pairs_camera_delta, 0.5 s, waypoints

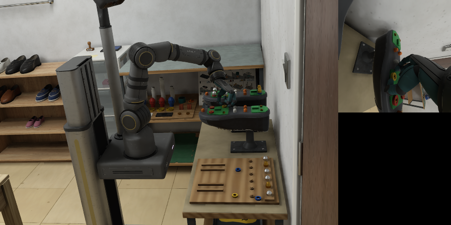R 227 -21 1620, -15 98 10, 65 17 -74, 16, tips 15 19 90, 15 58 91, 5 37 57. Base. Camera 790, -11 -92 -38

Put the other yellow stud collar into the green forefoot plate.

position x=-8 y=+7 z=-75 rotation rx=+3.1 ry=-10.2 rz=-4.8 grip=-3 thumb thumb_x=-1 thumb_y=+2 thumb_z=+0 index index_x=+0 index_y=-2 index_z=+0 middle middle_x=+0 middle_y=+0 middle_z=+4 | base forward=+0 left=+0 turn_left=+0.0
